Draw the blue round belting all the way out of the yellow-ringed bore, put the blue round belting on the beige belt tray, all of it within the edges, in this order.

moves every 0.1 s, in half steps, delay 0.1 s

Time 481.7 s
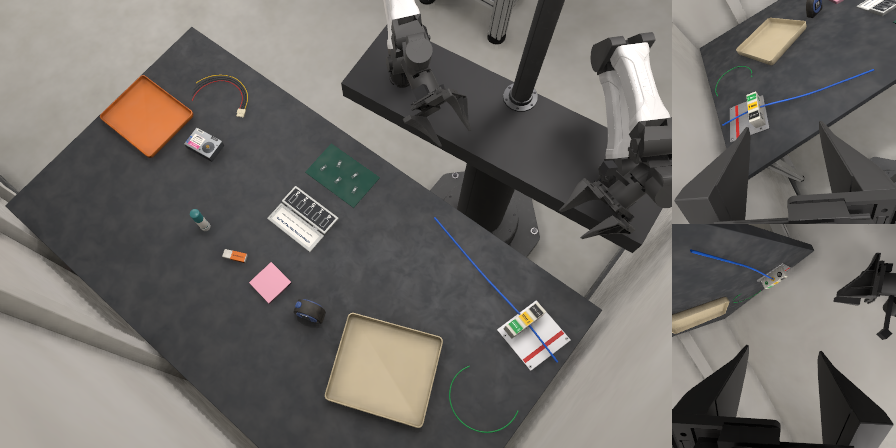C567 R529818423536531412584448516075 L590817372430553453461527588075

hold
R494500502500502500500 L496500500500504496500
R482500503500508500500 L490502500502510492492
R462500507500516500500 L478506503501520484500
R434502510500524500500 L468508503501532474493
R412506515502534500500 L458510505501542464500
R399510520504538500500 L452512508501550458493
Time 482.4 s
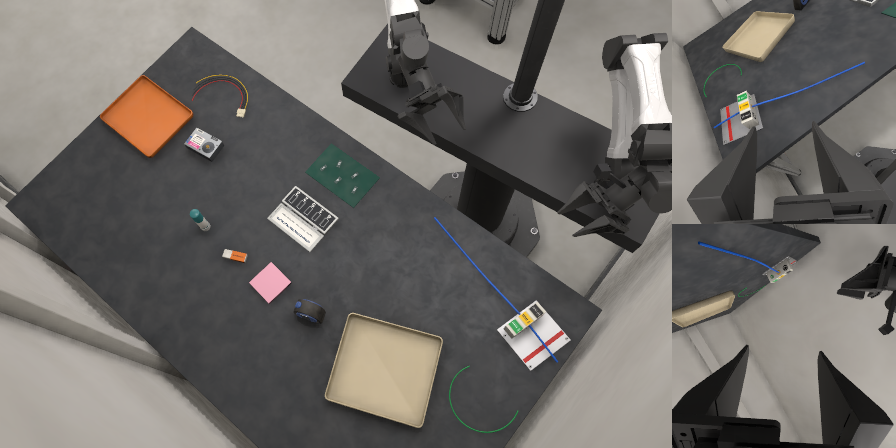C567 R522817423527529408585448509075 L586819373430561463475527593060

R395512524506542500500 L444516510500554454500
R389512526506542498500 L436518514500556452493
R391512530504542498500 L431524518500556448500
R391512532504540498500 L425532523498554446493
R395512532504540500500 L419534527492554444500
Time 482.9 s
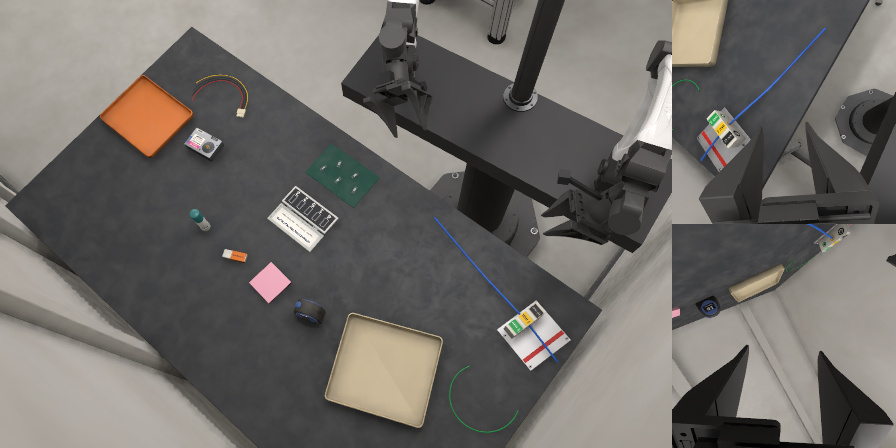C567 R498816427497529404583447481075 L573823375445583487520527594039

R395510530504540500500 L413538531488554444494
R395510530504540500500 L409540533482554445500
R395512530504540498500 L407544537476552443495
R395512528502540498500 L407550539470550445500
R395508524500540500500 L407556541466546447500
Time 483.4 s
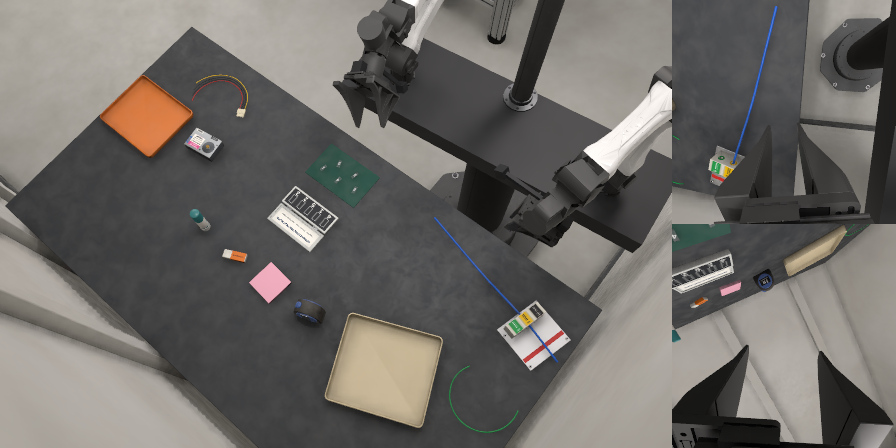C567 R475818433468531411573448456075 L554831380478597491561520577028

R401506522500538500500 L408560545460544451500
R409506521500536500500 L408562549454542454500
R423506517500530500500 L414558549453540460500
R436500512498524502500 L420550547453536466500
R456496508498516502500 L433542538459530473500
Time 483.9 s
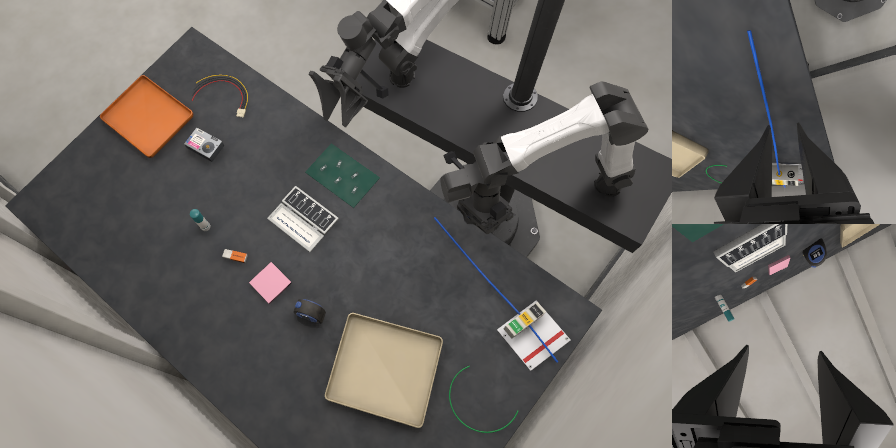C567 R457819437446531422559448438075 L535843389504593464586515549028

L447534532467522479500
R486494500 L465524523480514487500
hold
L492508504
hold
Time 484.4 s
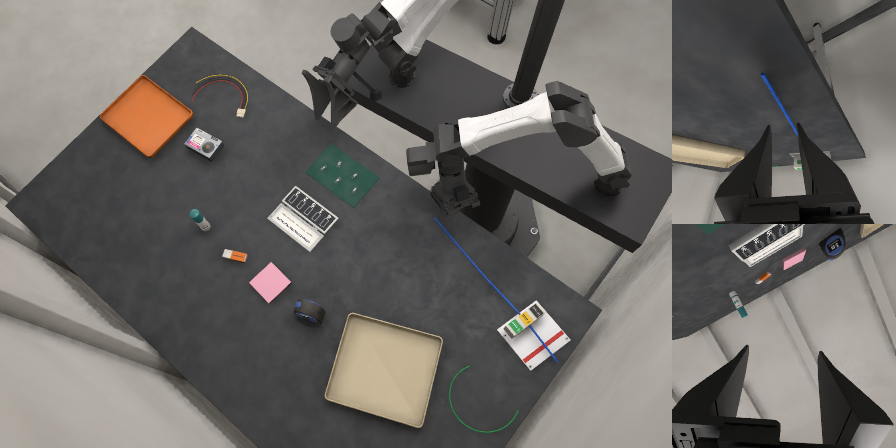C567 R453820438443532425556448435075 L527848395509585448593512535028

R492490500
L494510496
L490518492
L488532486
L483542479
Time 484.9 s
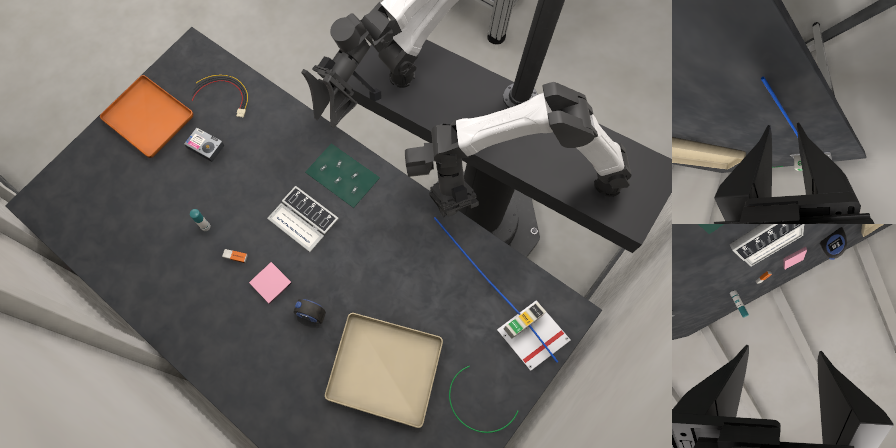C567 R453820438442532425556448435075 L526850394509585448593511535028

L485548473
L493550472498500498497
L501550478
L505548484498502496500
L506544490
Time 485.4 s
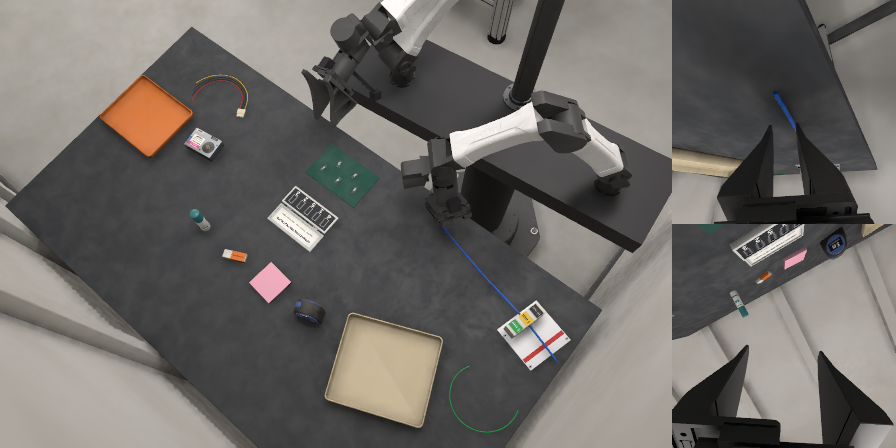C567 R453820438442532425556448435075 L523858391508585448593513535025

L506542494
L506538494
L508532492
L508530494
hold
L510530494498498496475
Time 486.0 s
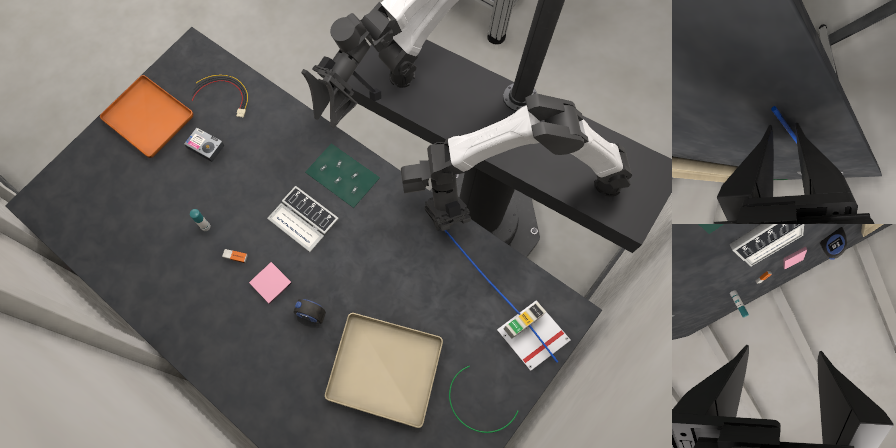C567 R453820438442532425556448435075 L523862390507585447593513534025

hold
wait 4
L490522496498498504500
L482514507498500506500
L473504521500502508500
L461492535500504510500
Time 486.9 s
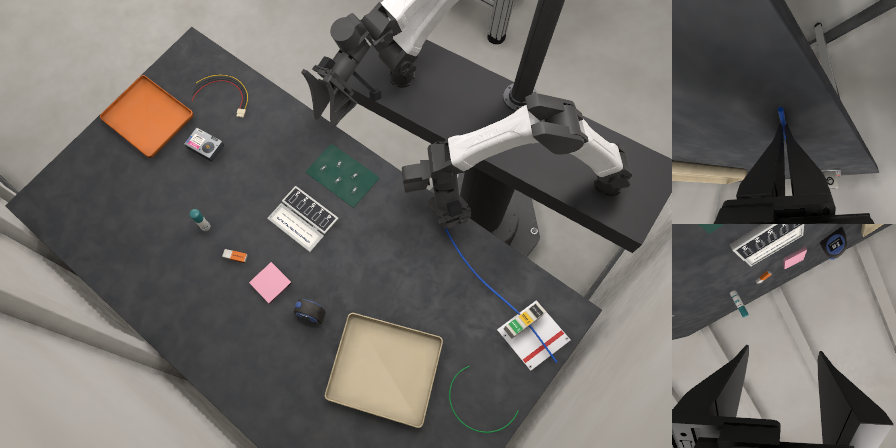C567 R453820438442532425556448435075 L525862392509585447594511533003

L448480554502508514500
L444468568505512516500
L444464570505514516500
L448462570507514516500
L447460572507516518500
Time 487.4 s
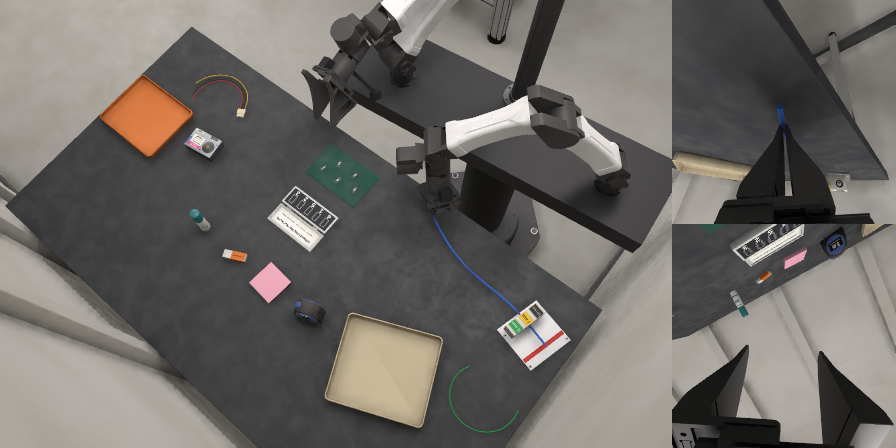C567 R453820438442532425556448435075 L516857401498586448595518527003

L445460574509518518500
L447464574509518518500
L447466572509518520500
L456476560507514516500
L468486545504512512500
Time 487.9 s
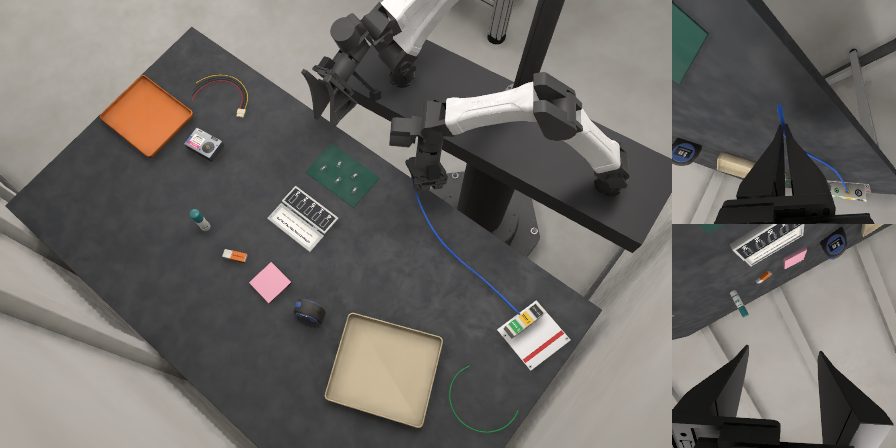C567 R453820438442532425556448435075 L506849415482587453594529517003

L479492529
hold
hold
hold
L492492506
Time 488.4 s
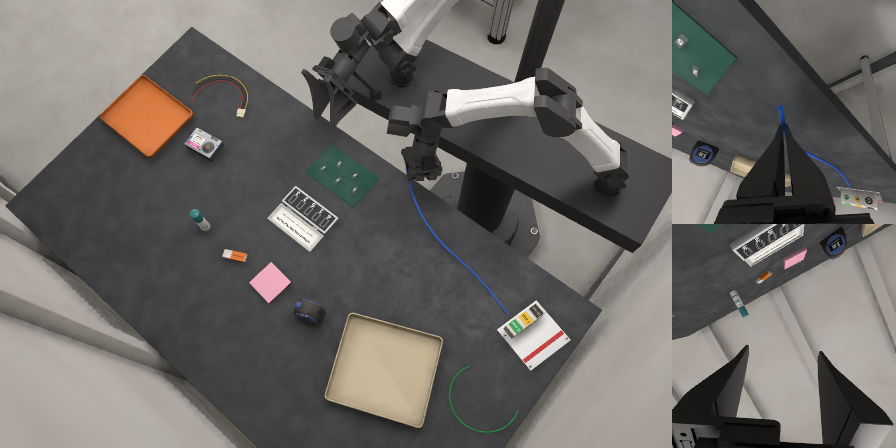C567 R453820438442532425556448435075 L503847420476586455593533514003

L494480506500504504500
L500468504498504506500
L504452502496502508500
L512432498494502510500
L522418493492502510500
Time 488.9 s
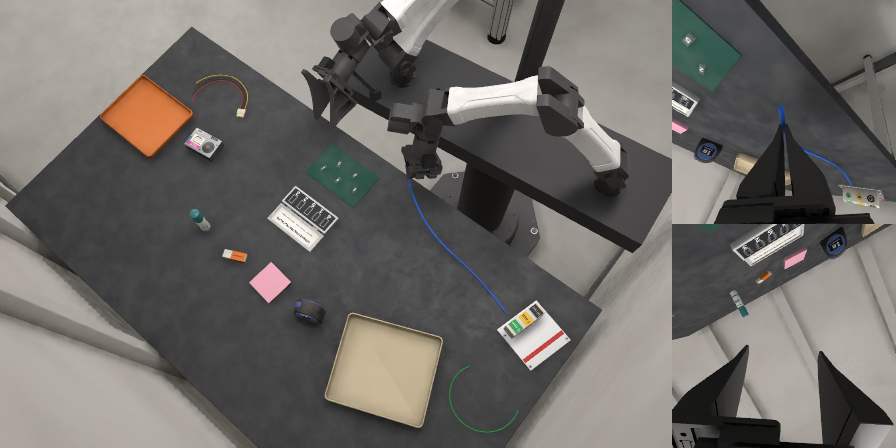C567 R453820438442532425556448435075 L502844420474585455593535513003

L534412487490504508500
L545410480490504508500
L555406474488504508500
L565402472488504510500
L573400465488504510500
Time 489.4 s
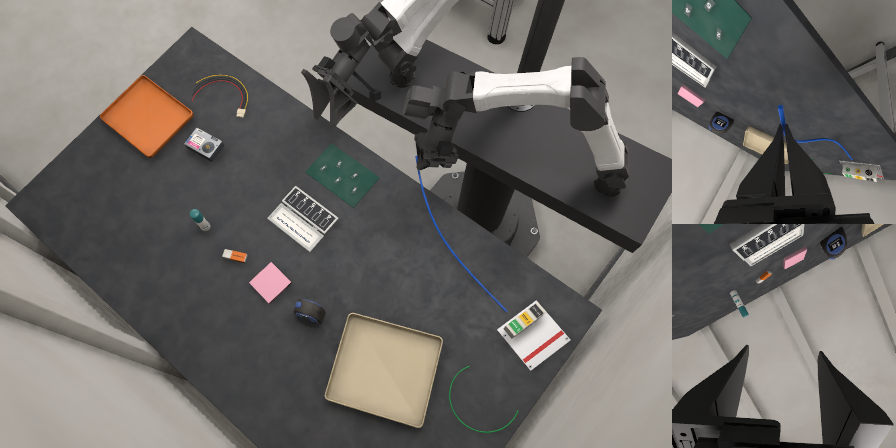C567 R453820438442532425556448435075 L511824416467580450590543509003

L583402459488504510500
L592408455488504508500
L598414446488502508500
L600418438488502508500
L598420436488502508500
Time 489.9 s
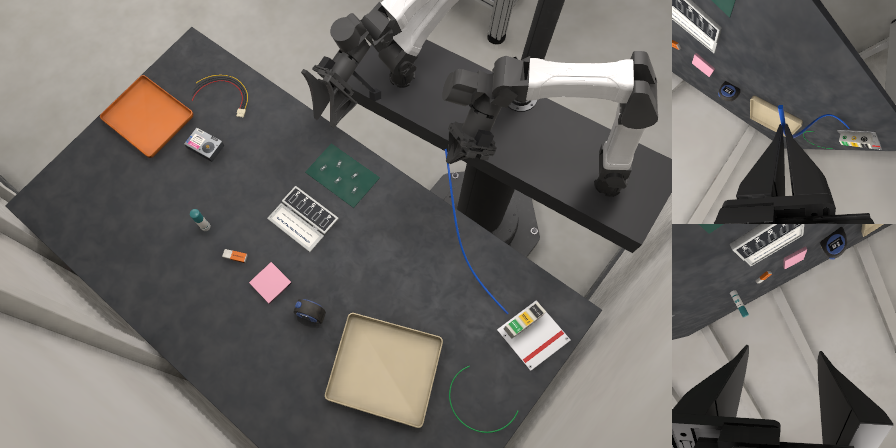C567 R453820438442532425556448435075 L526806408460574446587550504003

L590420439488502508500
L582420441488504506500
L572416445488504506500
L564410446488504506500
L548402444488504508500
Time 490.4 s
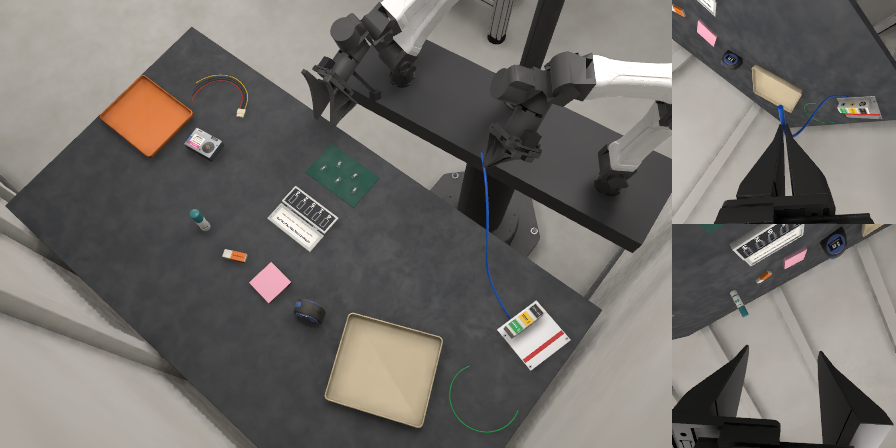C567 R453820438442532425556448435075 L544788395454566441584555497003

L532394441488504512500
L514398439488506510500
L498406440488506508500
L480424439486508506500
L464444435484508503500
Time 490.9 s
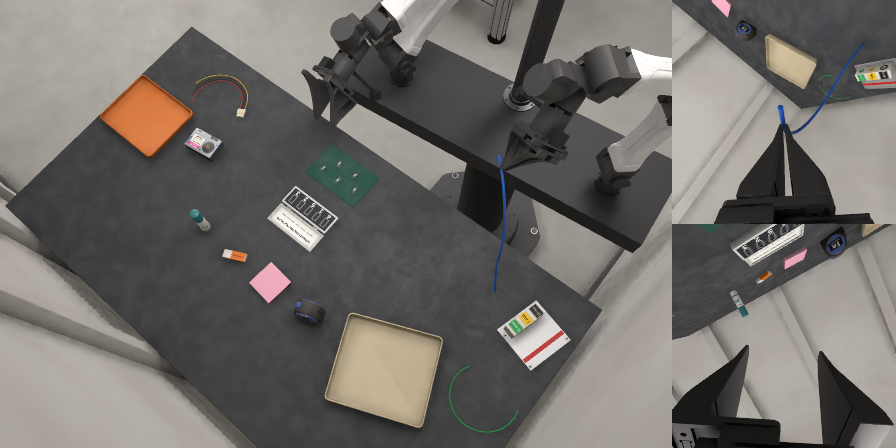C567 R453820438442532425556448435075 L546768383447557437579560488003

L449462428484508501500
L437468422482506499500
L429480416480506499500
L423488415478508499500
L419500411478508497500
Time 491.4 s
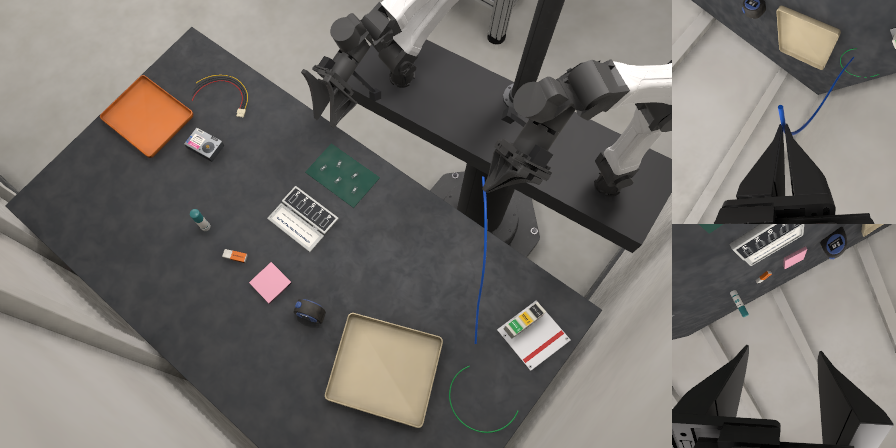C567 R453820438442532425556448435075 L534763367445550433579556476003

L417506409478508497500
L417512411480506495500
L421516417482506495500
L427512427482506497500
L438508438484506497500
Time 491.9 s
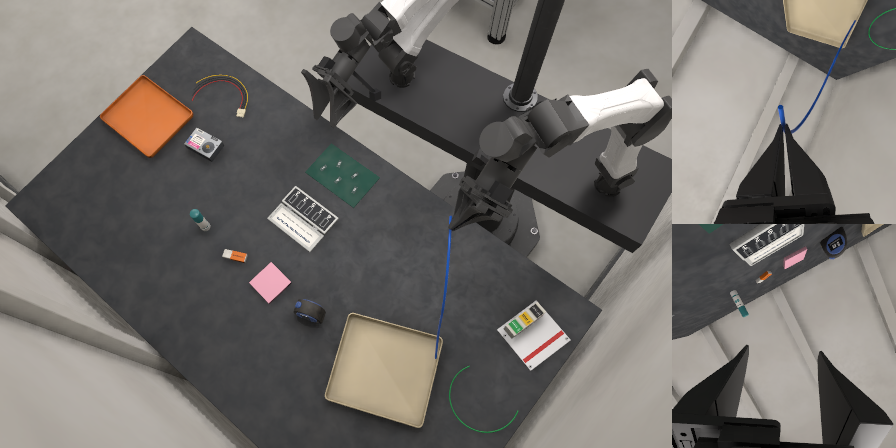C567 R453820438442532425556448435075 L519766351444543429580549466003

L448504448486504499500
L456504456488504498500
L465504463
L471504471494502500500
L479500479
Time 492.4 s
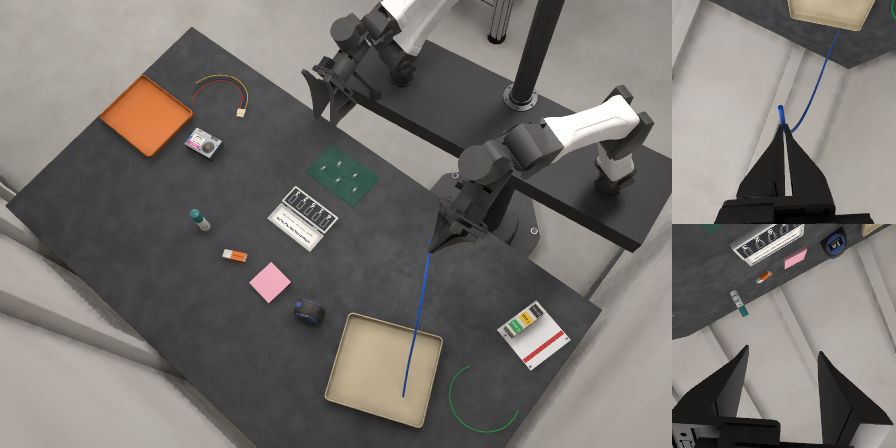C567 R453820438442532425556448435075 L510768341443539428581544460003

L486498487496502500500
L492496492
hold
L494498494498500502500
L494498494
